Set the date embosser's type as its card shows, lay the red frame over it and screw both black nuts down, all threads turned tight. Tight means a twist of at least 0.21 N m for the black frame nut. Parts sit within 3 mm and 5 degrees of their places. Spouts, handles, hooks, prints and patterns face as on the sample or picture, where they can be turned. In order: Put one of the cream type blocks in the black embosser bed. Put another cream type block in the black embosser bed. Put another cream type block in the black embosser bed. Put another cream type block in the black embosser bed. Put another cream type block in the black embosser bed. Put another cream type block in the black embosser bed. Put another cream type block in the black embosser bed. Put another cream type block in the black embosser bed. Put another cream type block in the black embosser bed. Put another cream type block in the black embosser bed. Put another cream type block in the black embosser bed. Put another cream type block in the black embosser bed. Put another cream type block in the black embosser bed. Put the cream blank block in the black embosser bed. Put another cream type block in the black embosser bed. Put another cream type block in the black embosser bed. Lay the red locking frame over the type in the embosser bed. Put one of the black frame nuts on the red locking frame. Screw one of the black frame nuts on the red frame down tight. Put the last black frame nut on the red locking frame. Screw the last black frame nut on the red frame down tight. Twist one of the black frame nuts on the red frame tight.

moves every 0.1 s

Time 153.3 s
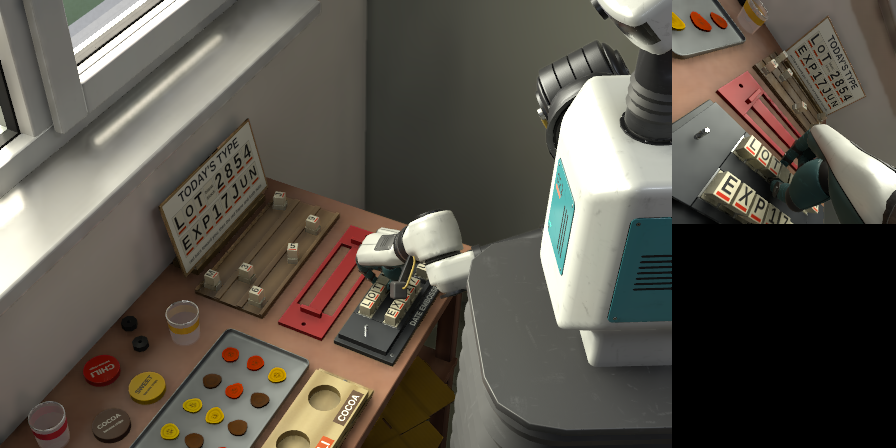C543 R511814555512596525412498547007t515530624i516560625m507545563r490542556l478541551e604747528

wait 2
Rt501508498i501493498
R499498499t500501500i500499500
Rt500498500i500502500
R499497499t500496500i500504500
R499494499t500495499i499507499m500500502r500499502l500499501
R499490500t500496500i499506500m500498504r500498504l500499503
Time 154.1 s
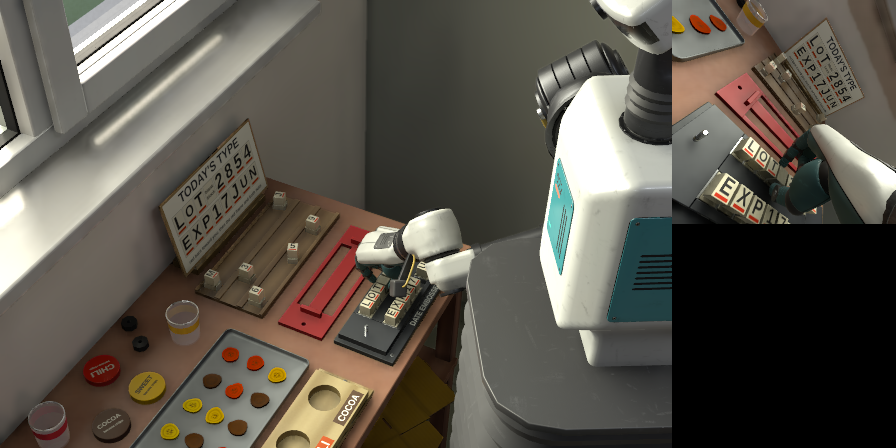C543 R511812555511596525412498547015t515525624i515566625m507545564r490542557l478541552e604746528

R496482501500503500500t500499500m500498508r500499503l500499503
R491477503499507500500t500501500i500501500m500499504r500499506l501499505
R481481509498514500500m500500502r500499505
R472490515498522501500m500500502r500499505l500500503
R463496520498529502500r500500502l500500502
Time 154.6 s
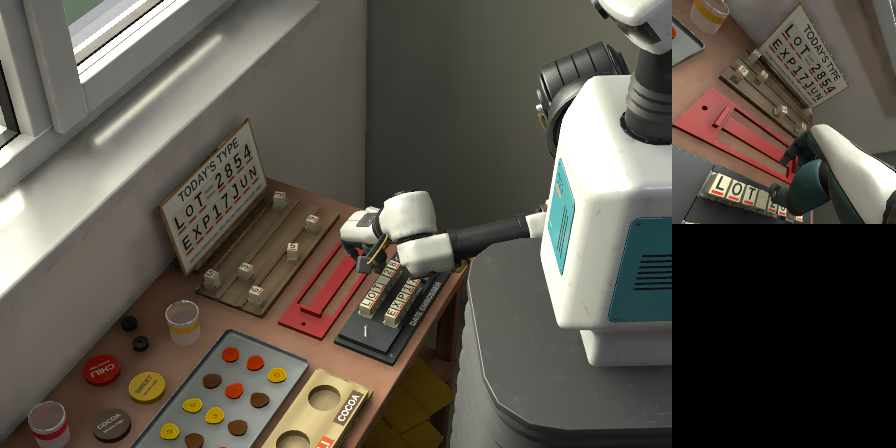C543 R503805560515597519426499567015t515525624i515568625m507543570r490540565l478540557e596749531

R459498522497533502500r500500502l500500502
R457498524497534503500m499500502
R457498524498535503500
R458498524499534503500m500500502
R459498523499534504500m500500502
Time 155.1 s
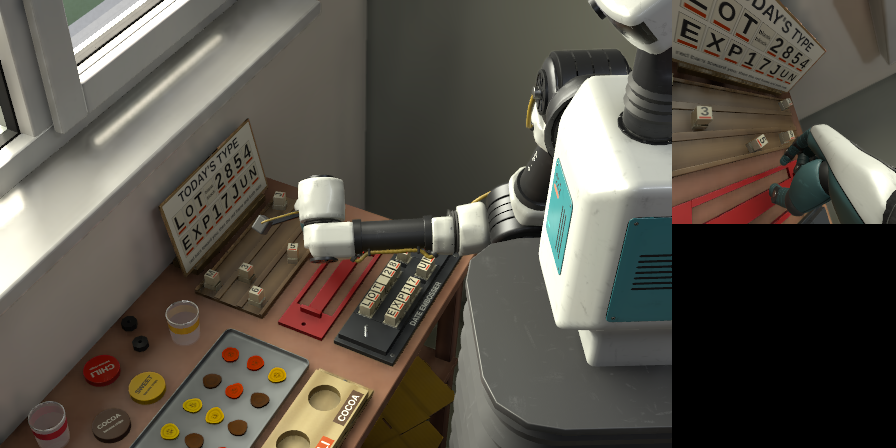C543 R481805572517598504477500597015t515525624i515568625m506543572r490540566l478540559e561755529

R465502519500529503500
R471506515500524503500
R482507509500516502500m500501501
R492505505500508501500
R498503502501503500500
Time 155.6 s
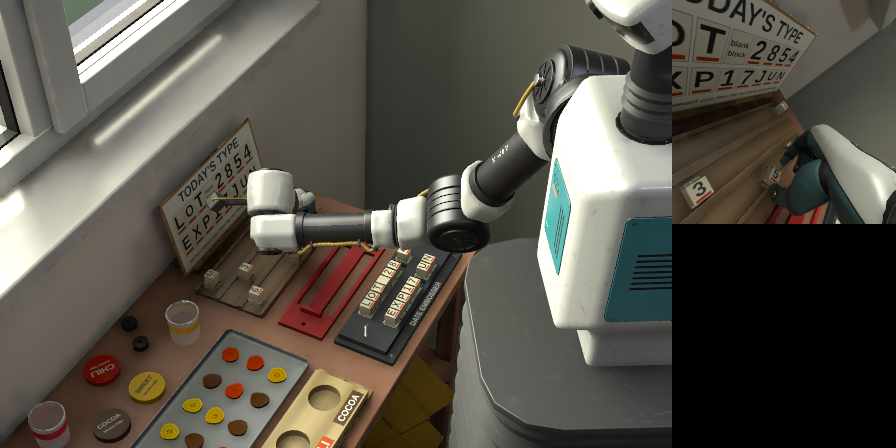C543 R470809578514599498508500600016t515525624i515568625m506543574r490540566l478540559e538749527

hold
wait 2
R501498499
R501499499
R502504499
R503509499500499501500
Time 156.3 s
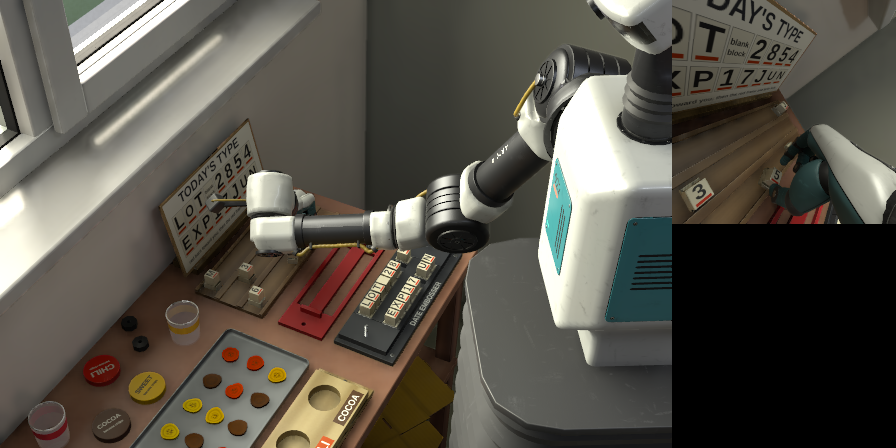C543 R470809578514599499509500600016t515525624i515568625m506543574r490540566l478540559e537749526

R502511499
R502509499
R500504499
hold
hold
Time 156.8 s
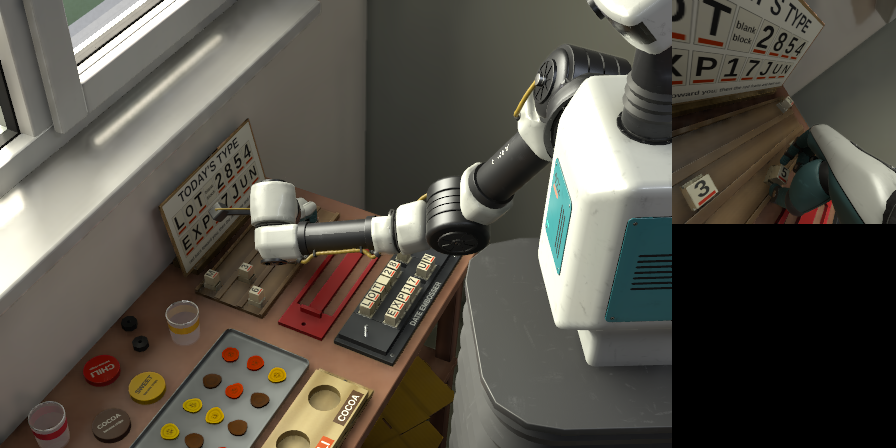C543 R471814578513599499508500600016t515525624i515568625m506543574r490540566l478540559e537750526

hold
hold
hold
R502498499
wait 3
Rt500504500i500495500
R501499499
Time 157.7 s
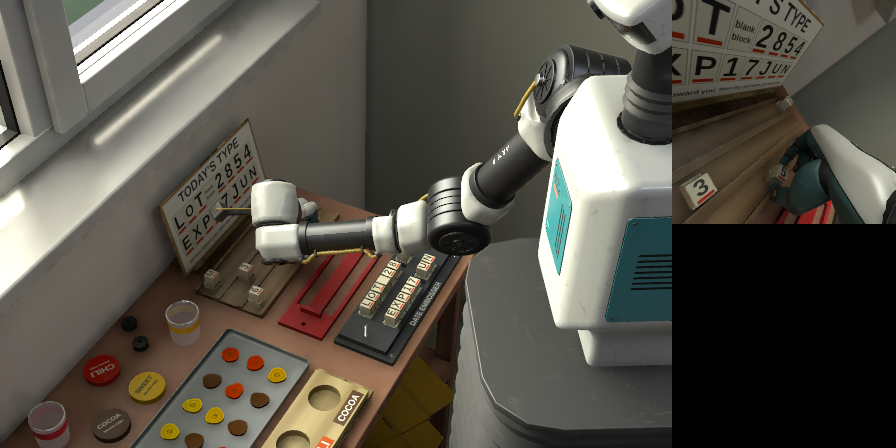C543 R471814578513599499508500600013t515527624i515566625m506543574r490540566l478540559e538750526

R501500499t500504500i500495500
Rt500504500i500495500
Rt500504500i500495500
R500496499t500499500i500499500
R500492499t501505499i501494498m500500499r500500499
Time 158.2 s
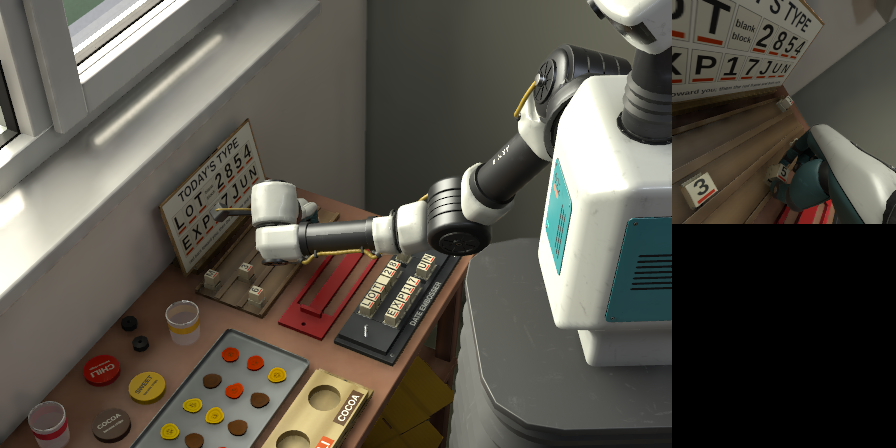C543 R471813578513599499508500600009t515529625i515562626m506544574r490540566l478540559e538750526

R501487499t501511497i502489496m500500497r500500497l501500498
R502477499t501515495i502487495
R503469499500498500500i502488496m500500497r500500497l501500497
R511472498500493500500t501515496i502487496m500500497r500500497
R521481496500487499500m500500497r500500497l500500498
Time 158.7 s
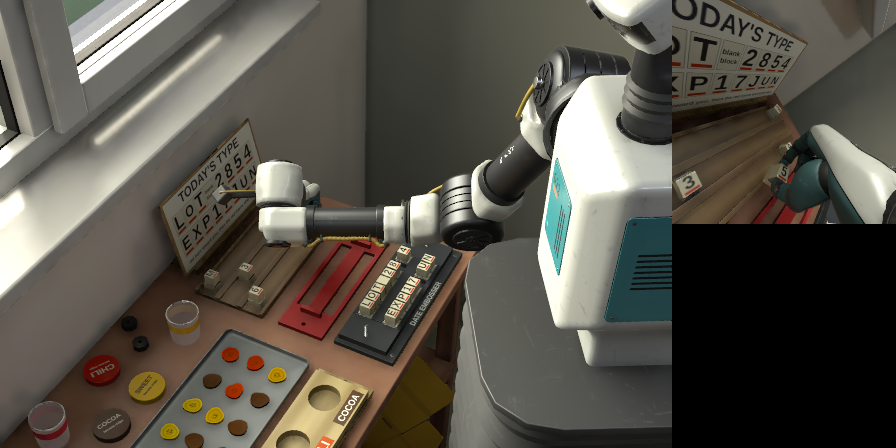C543 R474803577513599500501500600006t515531624i516561625m506544570r490540562l479540556e543751529

R535491494500478499500m500500497r500500497l500500498
R545495492501470500500
R551499490501466500500t502513496m500500497r500501497l500501498
R551499490500466500500
R548498490500467500500m500500497l500501498
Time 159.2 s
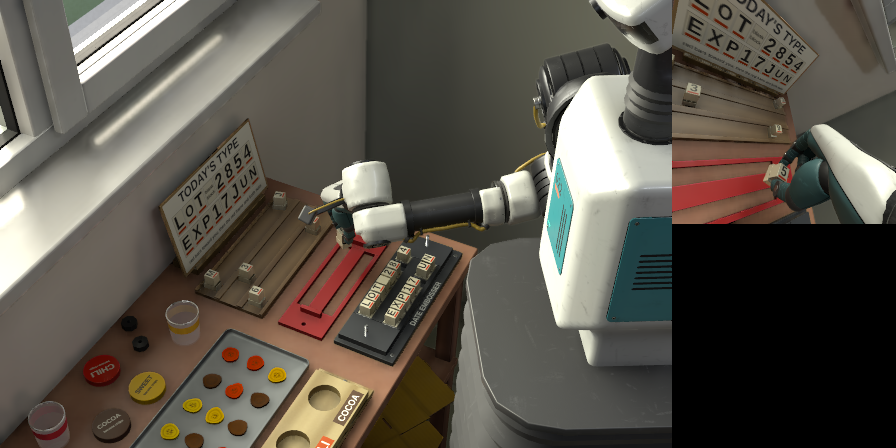C543 R497801574512599508450499587006t515531624i515561625m507544566r490541558l479541553e580748542

R545498491500469500500i502486495m500500497r499501498l500501498
R544500491500469500500
R541501492500471501500
R536504492500475500500t501514496m500501499r500502499
R525511493499483500500
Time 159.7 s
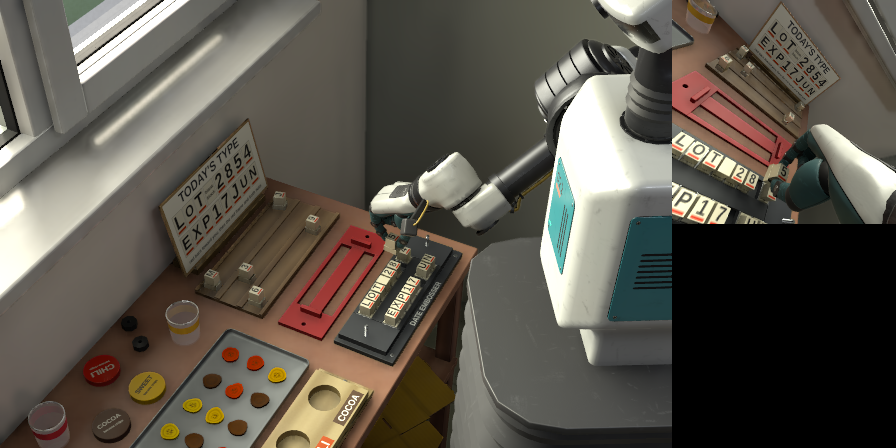C543 R517802570506599514415498552007t515531624i515561625m507545563r490542556l478542551e604718563

R513517496499491500500
R505515498500496500500
R501510499
hold
hold
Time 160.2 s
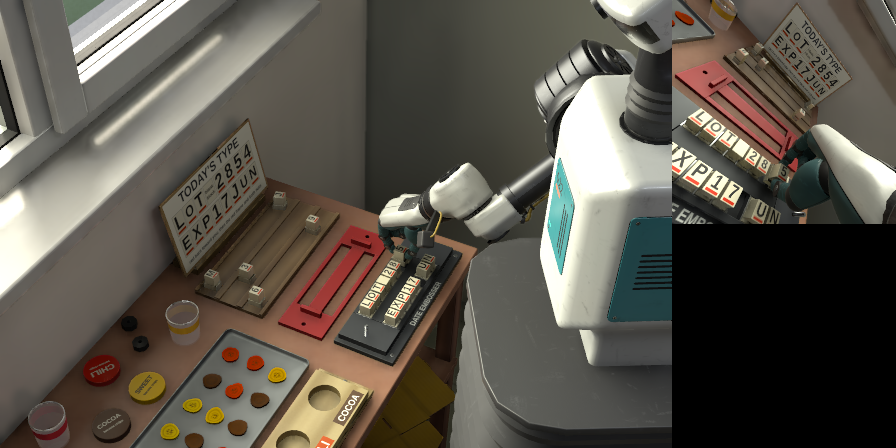C543 R520808569505599514412498547007t515531624i515561625m507545563r490543556l478542551e608720559

hold
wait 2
R498499499
hold
hold
R499501499
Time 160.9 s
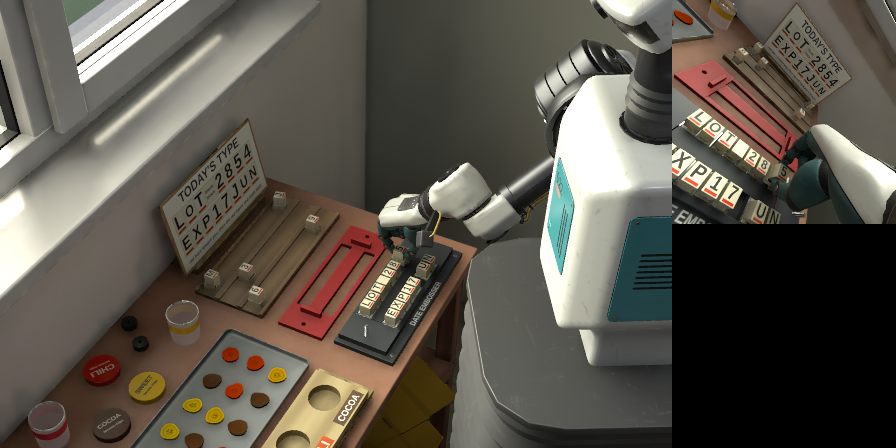C543 R519808570505599514412498547007t515531624i515561625m507545563r490543556l478542551e608721559

R499502499
R499504498
R498505498
R499506499
R499506499
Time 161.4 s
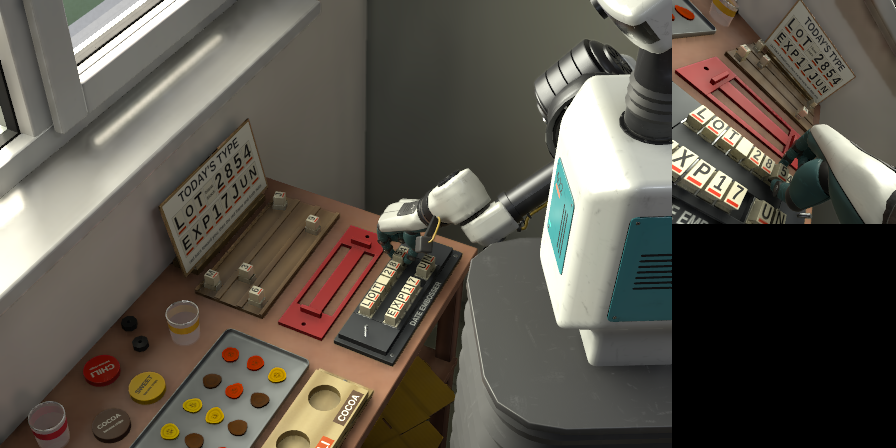C543 R519811570505599514412498547007t515531624i515561625m507545563r490543556l478542551e609724556

R499506499
R499506499
hold
hold
R499499499
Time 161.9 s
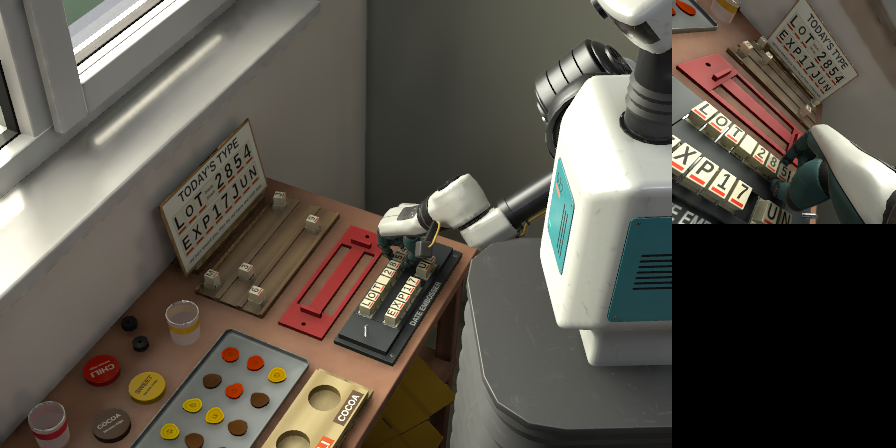C543 R519814569505599514412498547007t515531624i515561625m507545563r490543556l478542551e609727553

hold
hold
Rt501507498i501493498
R499498499t501500500i500499500
Rt500498500i500502500
R499497499t500496500i500504500
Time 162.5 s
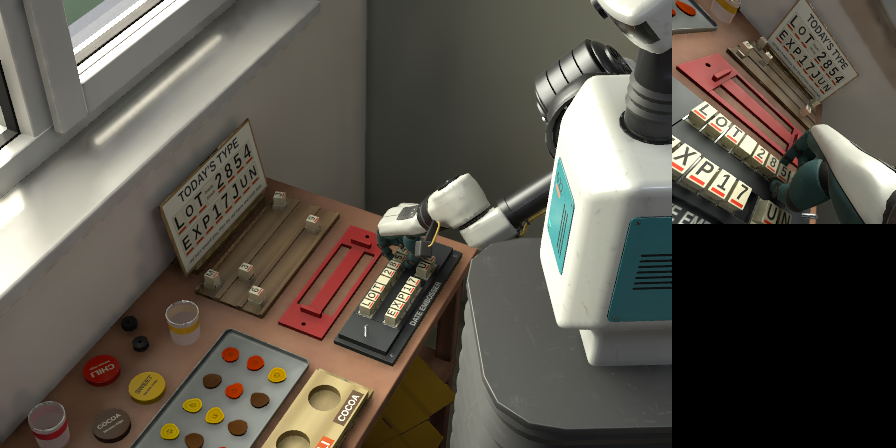C543 R519813569505599514412498547010t515529624i515563625m507545563r490543556l478542551e609727553

R499494499t500496500i500504500
R499490500m500500501
R497482502500500499500i500502500m500499505r500499502l501498503
R492477505500499499500m500499506r500498506l501498506
R482481512501497499500i500501500m500499504r500499504
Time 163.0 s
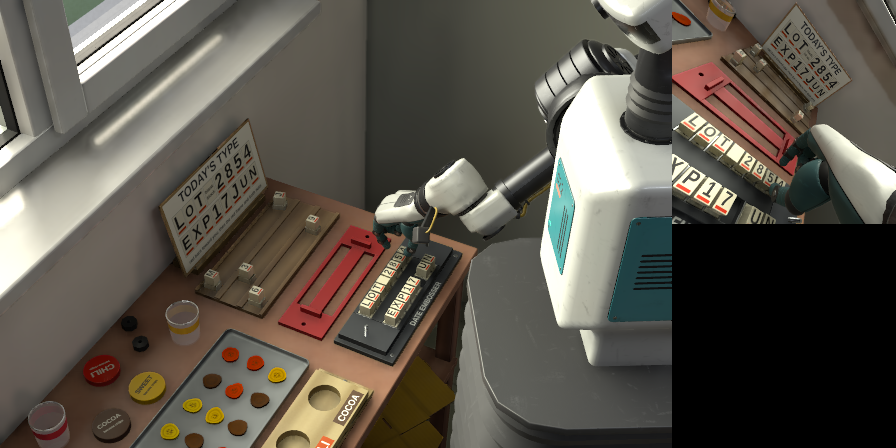C543 R517806571505599514411498547015t515526624i515567625m507544568r490541560l479539555e606719561

R473491519501496499500m500498504r500497504l500499502
R465497526502495499500m500498504r500498504l500500502
R461498529502495499500
R459498531502495499500m500500502l500500502
R458498531503494499500m500501502r500501502l500500502
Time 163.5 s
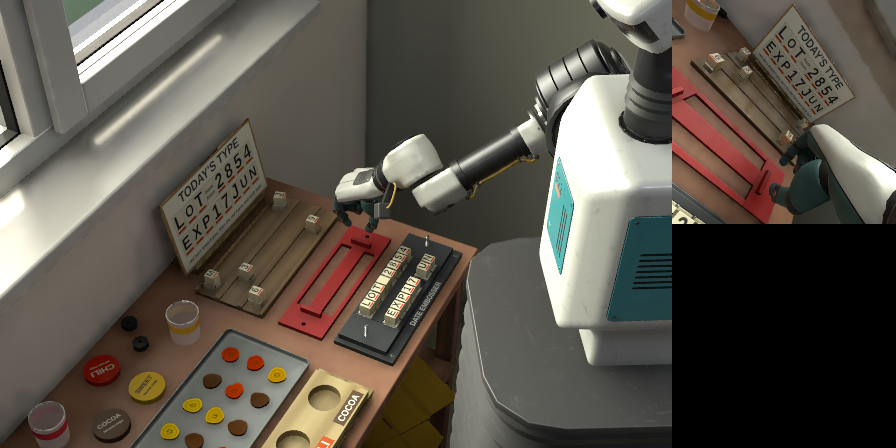C543 R499805586506598517408499539014t515526624i515568626m507542572r490539565l478539558e593722566

R459498531503494499500
R458498531503494499500
R459499531503494499500m499501501
R459499530503494499500
R459498531503494499500
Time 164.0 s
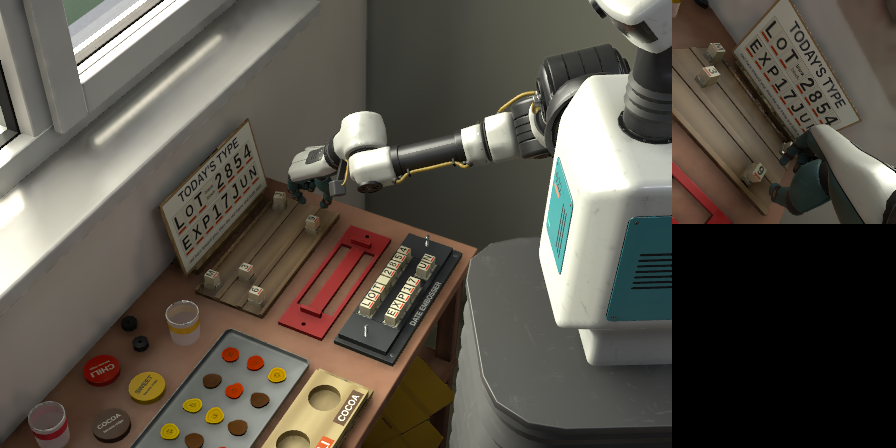C543 R478805603506598521404499529015t515526624i515568626m506543574r490540566l478539559e574734561

R461499531503494499500
R466502527503495499500
R472506521503496499500
R482507512502497500500
R491505506
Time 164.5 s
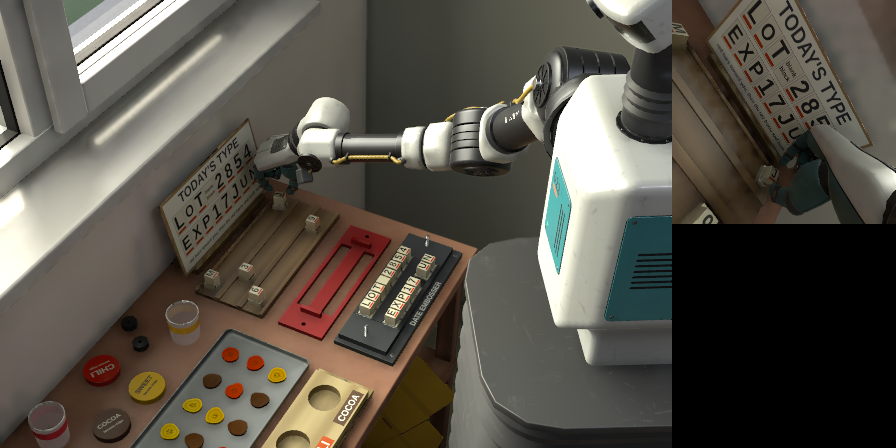C543 R463808614505597524402500522015t515526624i515568626m506543574r490540566l478539559e549737554

R498502501501499500500
hold
R502498499
hold
R501498499
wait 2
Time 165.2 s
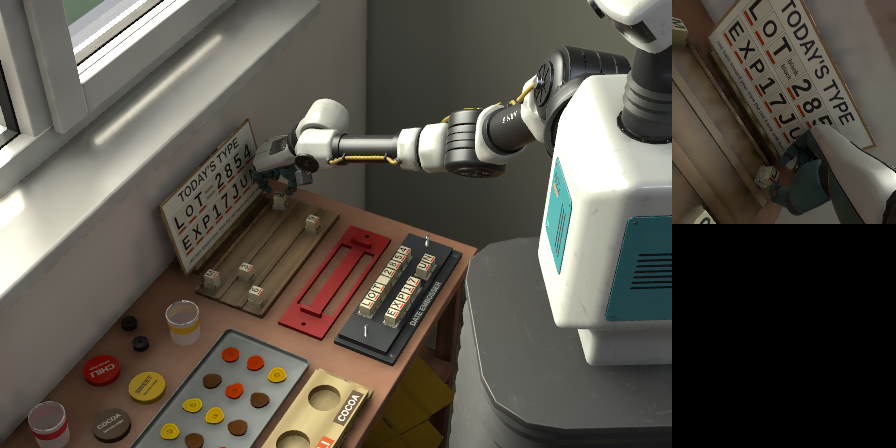C543 R463809614505597525402500521015t515526624i515568626m506543574r490540566l478539559e546737553

R502497498
hold
hold
hold
R500503499
R500509499500499500500
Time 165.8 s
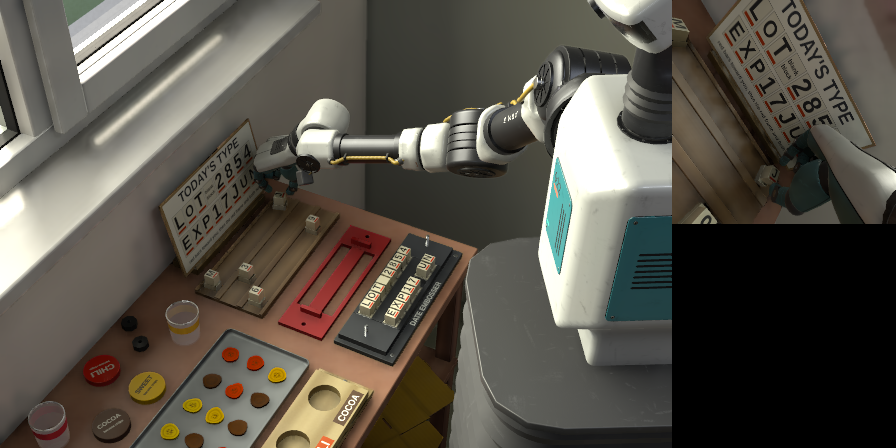C543 R463809614505597525402500521015t515526624i515568626m506543574r490540566l478539559e547737553

R500511498
R501509498
R501504498
hold
hold
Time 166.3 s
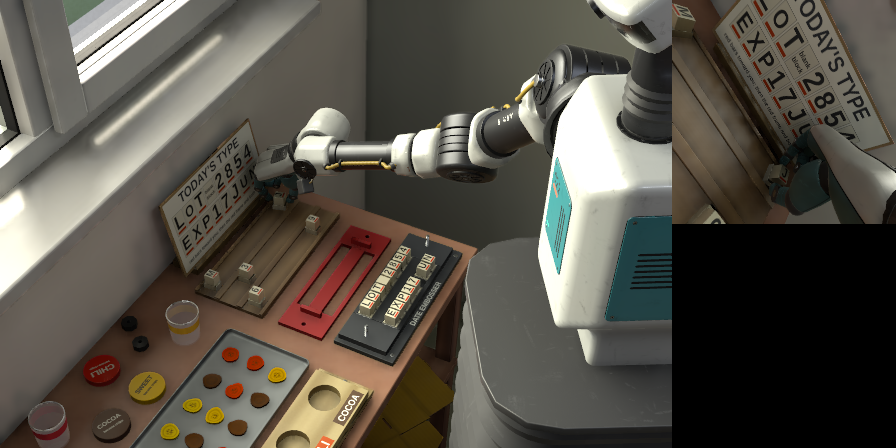C543 R463814614505597525402500520015t515526624i515568626m506543574r490540566l478539559e543737551

hold
R501499499t500505500i500495500
hold
Rt500505500i500494500
R501499498t500504500i500494500
R501498498t500501500i500498500
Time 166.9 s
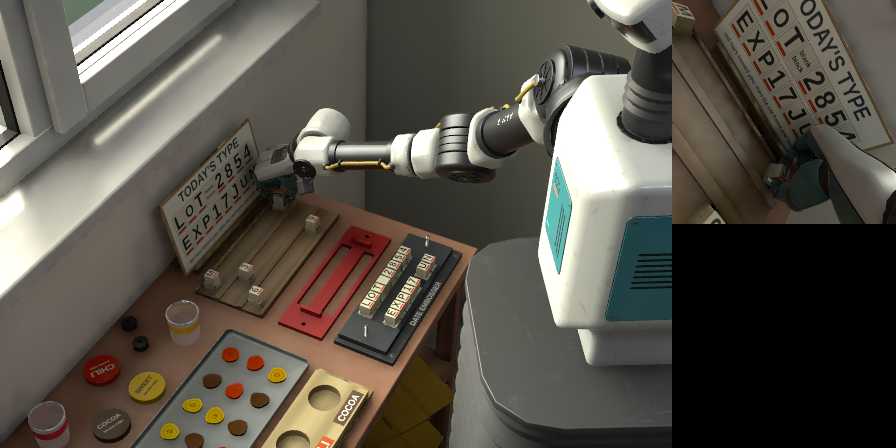C543 R463814614505597525402500520008t515530625i515563626m506543574r490540566l478539559e543737551

R501497498t501506498i501494498m500500499r500500499l501500499
R501493499t501512497i502489496m500500497r500500497l501500497
R501486499t501515495i502486495
R501475499m500500497r500500497l501500497
R503468497t501515495i502486495m500500497r500500497l500500498
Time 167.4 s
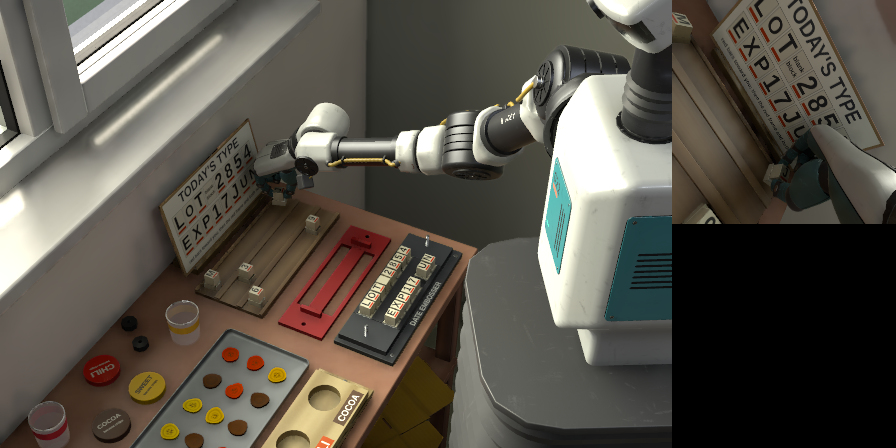C543 R463809614505597525402500520006t515531624i516561625m506544571r490540563l479539556e547737553

R509472492500501500500m500500497l500500498
R517480485500502500500m500500497r500500497l500500498
R527490477500504500500
R535495469500505500500t502514496m500500497r500501497l500501498
R541499463500505500500
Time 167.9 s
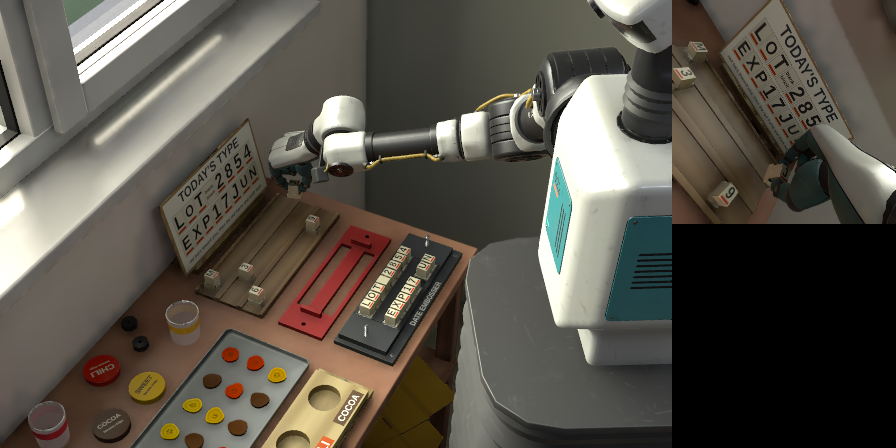C543 R471801608506597526403500524006t515532624i516561625m506544567r490540559l479539554e567734560

R543499462500505500500m500500497l500501498
R543499462500506500500m500500497r499501499
R542499462500506500500
R542499462500506500500
R542499462500506500500m500501499r500501499l500501499
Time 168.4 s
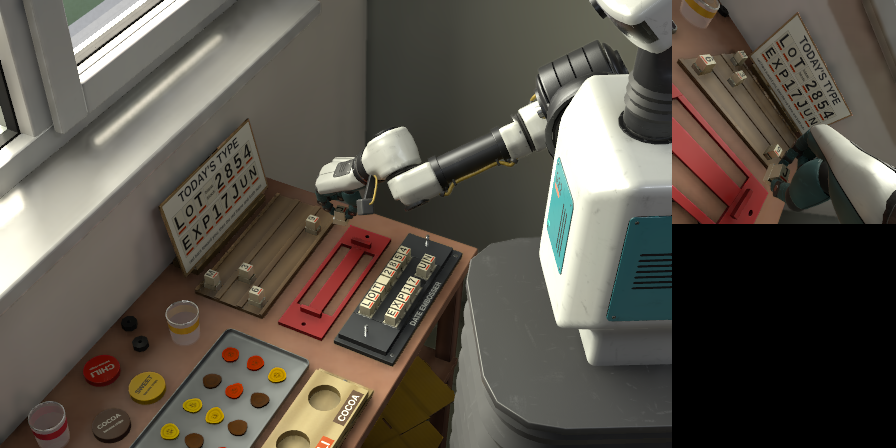C543 R493801588508596526406499533006t515531624i516561625m506544563r490541557l478541552e590726564

R543499462500506500500
R542500462500506500500
R542500463500506500500
R541500463500506500500
R537500466500505500500
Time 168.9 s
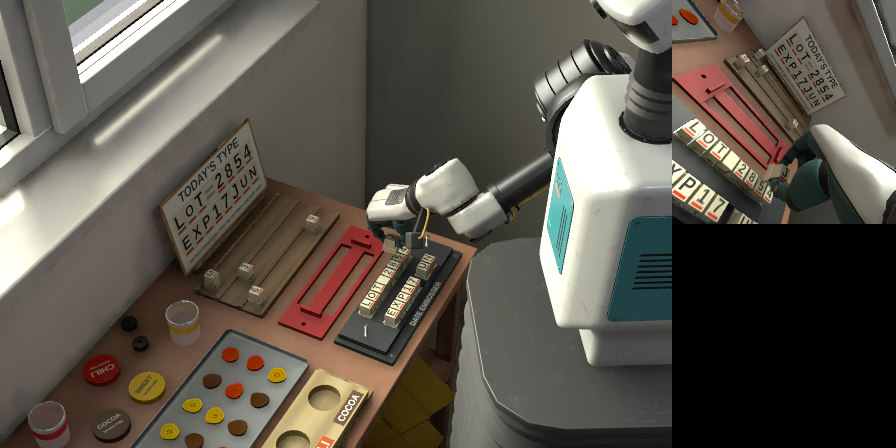C543 R517801567510596525410498544007t515531624i516561625m506545562r490542556l478542551e608724557

R531502471500504500500
R521510481
R511516489499501499500
R503516495
R500511497
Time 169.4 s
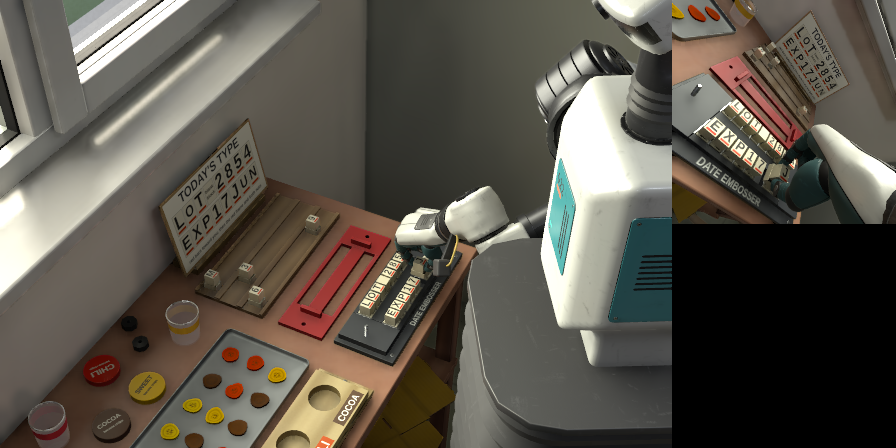C543 R527806559511596524412498547007t515531624i516561625m506545562r490542556l478542551e617730542

R499505499
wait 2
R499499499
hold
R499500499
R499502500500501500500
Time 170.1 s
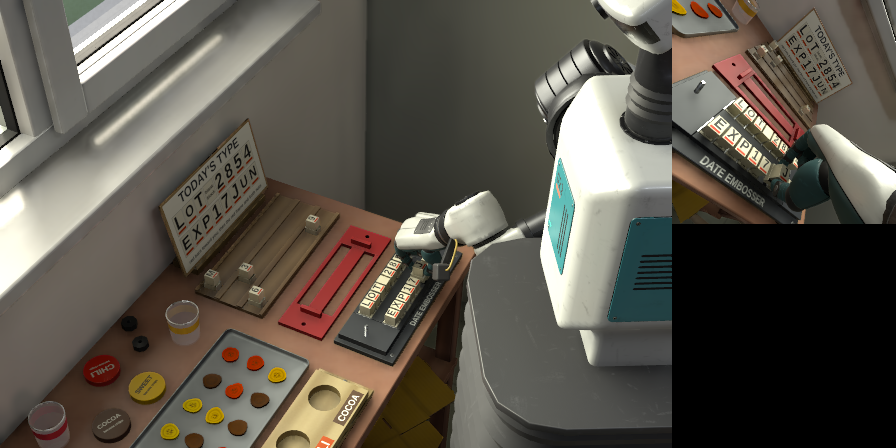C543 R527808558511596524412498547007t515531624i516561625m506545562r490542556l478542551e617731540

R498504500
R498505499
R499505499
R500506499
R499506499
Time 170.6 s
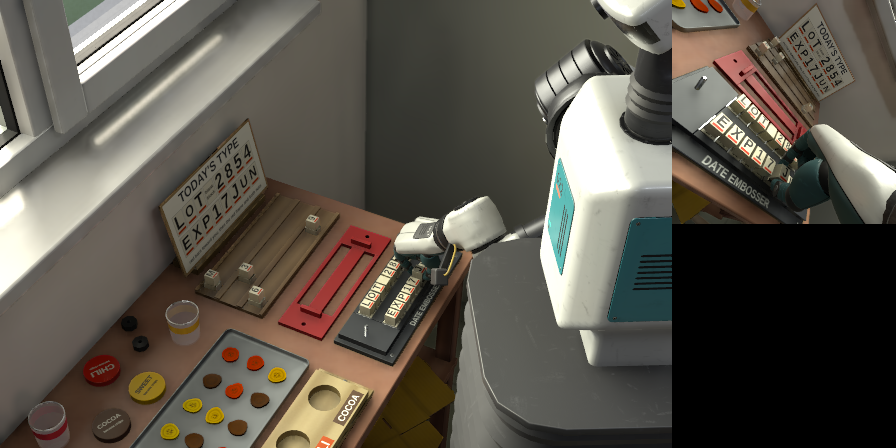C543 R527811559511596524412498548007t515531624i516561625m506545562r490542556l478542551e617733538

R499506499
R499504499
hold
R499499499
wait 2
R499499499
hold
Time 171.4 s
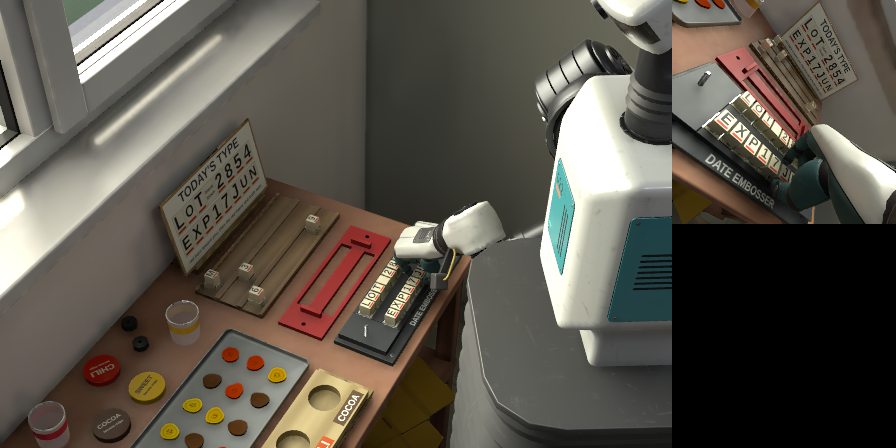C543 R527814559511596524412498548007t515531624i516561625m506545562r490542556l478542551e616734537

R498500499
hold
R498499500
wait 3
R499499499t501508498i501493498
R499498499t500501500i500499500
Rt500498500i500502500
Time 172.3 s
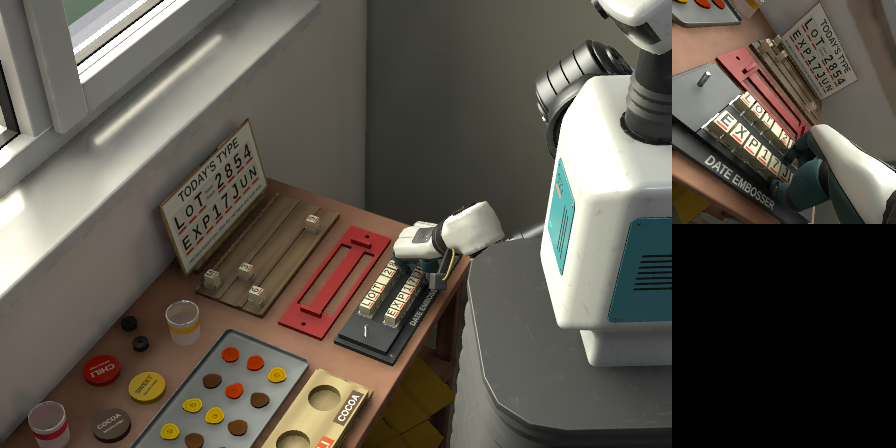C543 R527814559511596524412498548008t515530624i516561625m506545562r490542556l478542551e616735537

R499497499t500496500i500504500
R499494499t500494500i500507500m500500502r500499502l500499501
R499490499m500499507r500497503l501497503
R496482500t500498500m500499506r500499506l501498505
R491477501499500501500m500500506r500499504
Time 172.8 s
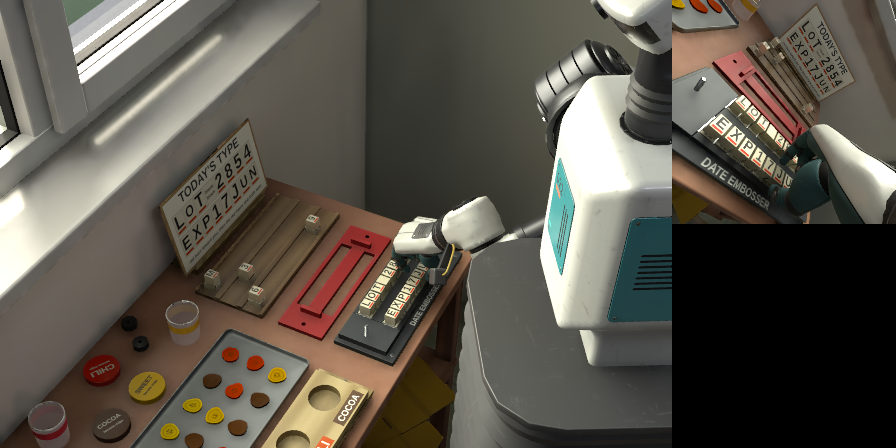C543 R526810559511596524412498548017t515524624i516569626m506544568r490540560l479539554e616732539

R480481503496500502500m500501504r500500503l500500502
R469490505494500503500r500500502l500500503
R459496507493499503500m500500502r500500502
R455498508492499504500m500500502r500500502l500500503
R453498509491500504500r500500502
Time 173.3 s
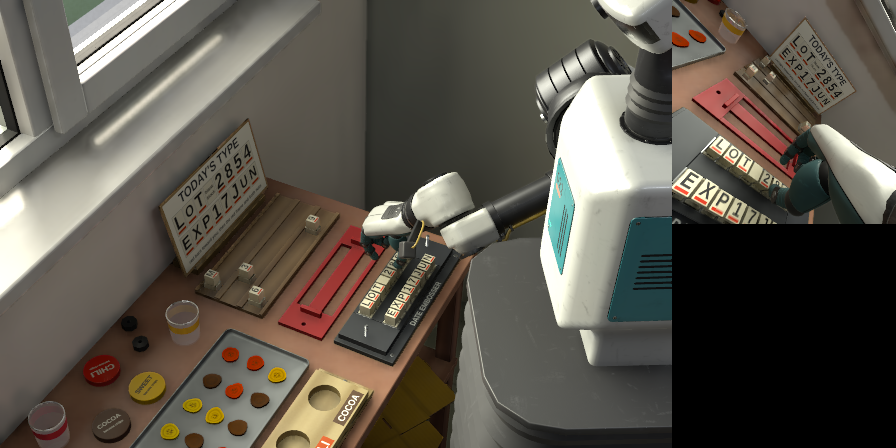C543 R510805562506599514412499547017t515524624i516569626m506544572r490540564l478539558e605733549

R454498509491500504500m500500502r500500502l501500501
R460499507492499504500
R467500506494499503500m500499501
R479501503496500502500
R488502501
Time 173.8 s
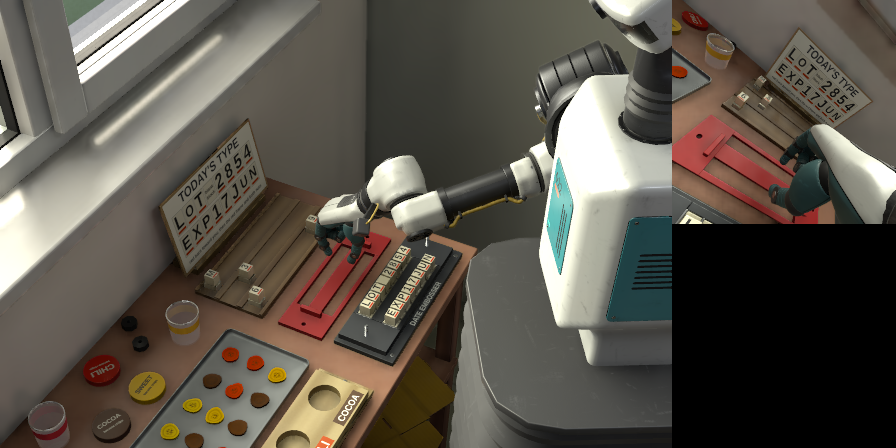C543 R492805565501600501412500547017t515524624i516569626m506544574r490540566l479539559e592738552

hold
hold
hold
hold
hold
Rt500496501i500506501m500500504
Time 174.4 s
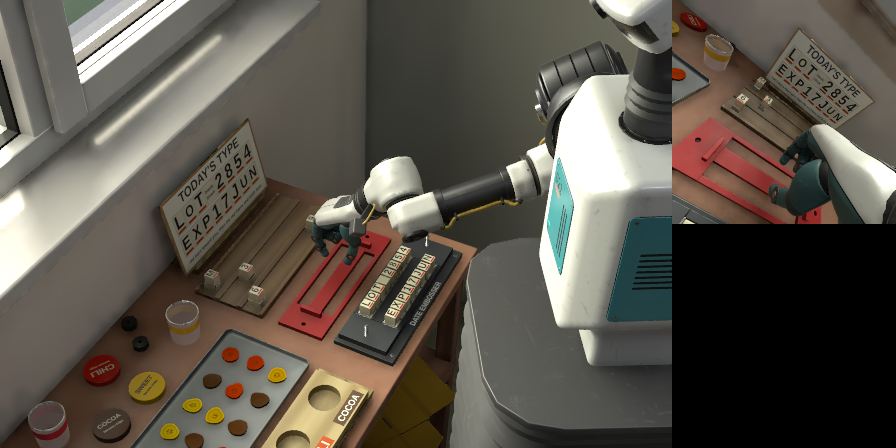C543 R491806565500600501412500547017t515524624i516569626m506543574r490540566l479539559e591739551

Rt500485502i502517502m499504521
Rt500473501i505528501m498527543
Rt500470498i507528498m499549545
Rt500478496i506518496m501556526
Rm502535506
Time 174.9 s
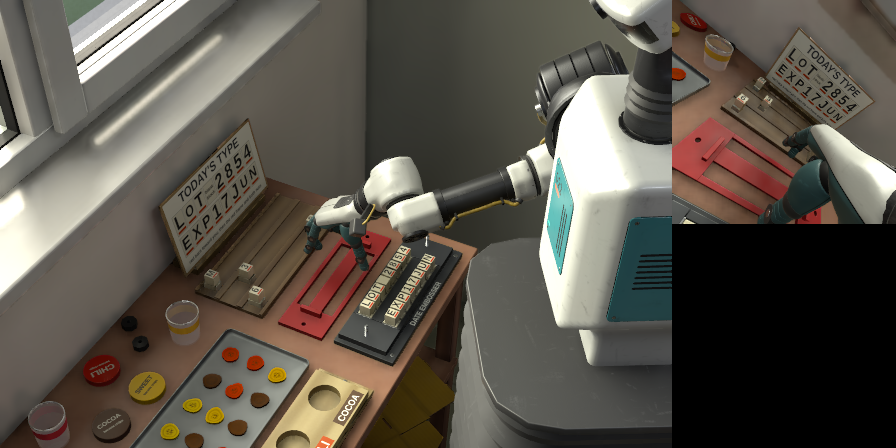C543 R491806565500600501412500547093t515490624i523601626m505596626r490540566l479539559e591739551

Rm501518499
hold
hold
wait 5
R499503499t500505502i501500500m500495501
R500508499499500500500t500510503i500501500m500497501
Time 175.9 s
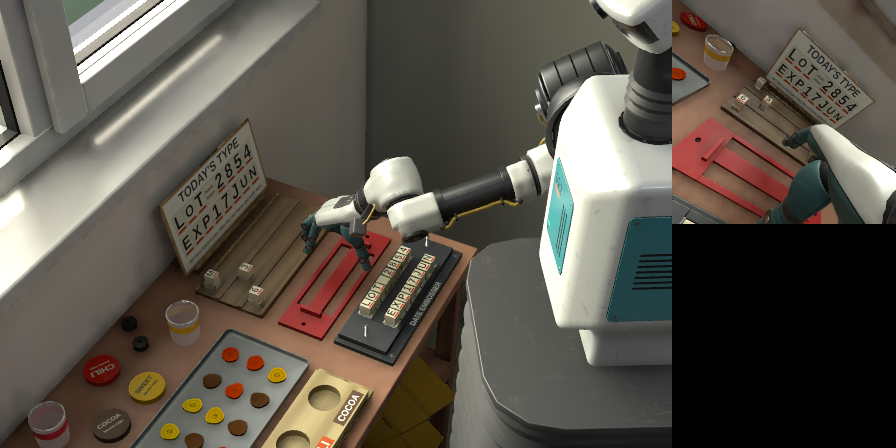C543 R491807565500600501412500547096t515489623i523601626m506605625r490540566l479539559e591739551

R500513499t500504501i500500499m500495500
R500516499t500506501i500502499m500499500
R499517498t500509501i500498500m500496500r500501498l500500498
R500516499t500498500i501500500m500499500r500500501l500500501
R500514499r500500501l500500501
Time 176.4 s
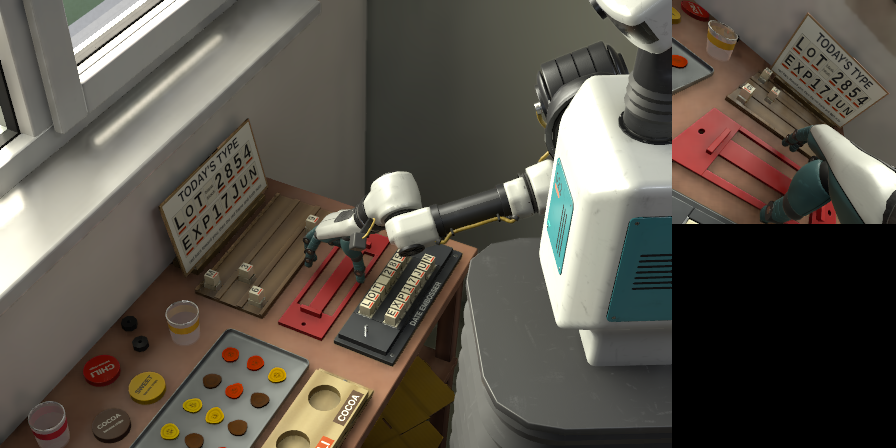C543 R491815565500600500412500547086t515499626i524600626m506600626r490540565l479539559e589744545

R500512499i500501500l500500501
R499511499
R500509499
R499505499
hold
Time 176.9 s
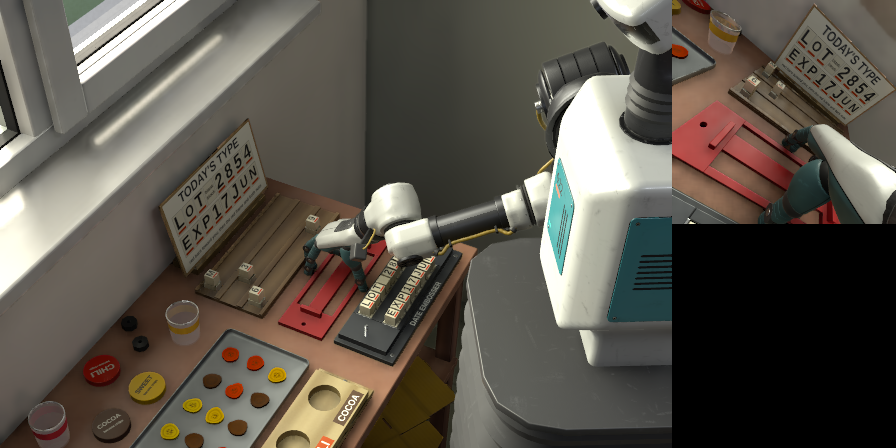C543 R491820565499600500412499547092t515493625i524601626m505600625r490540566l479539560e588746542

Rm501502501
hold
R501503500m502502501
Rt500504500i500496500m501495501
Rm501495500
Rt500504500i500496500
Rt500505500i500497500m500494501
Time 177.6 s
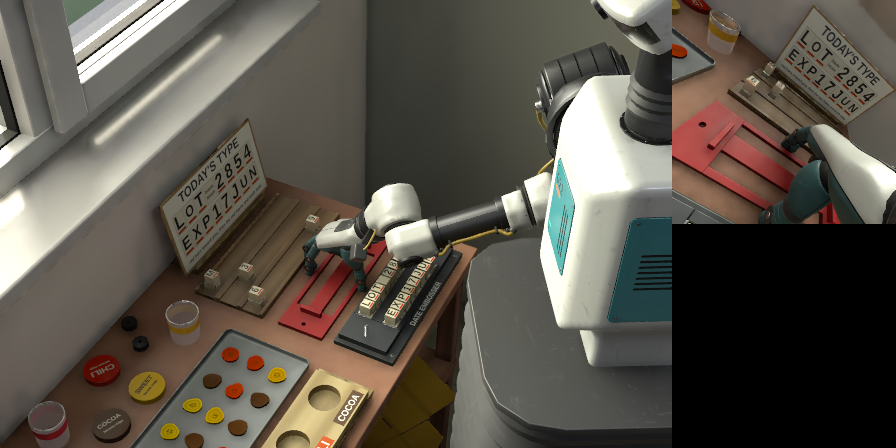C543 R491820565499600501412499547088t515494624i524597626m506598625r490540566l479539560e588746542

Ri500496500m500494501
Rt500505501i500499500m500496501
Rt501515502i500496501m501491501r500500498l500500498
Rt501525501i499490501m500486500r500500497l501500497
Rt501528501i499488501m500484500r500500497
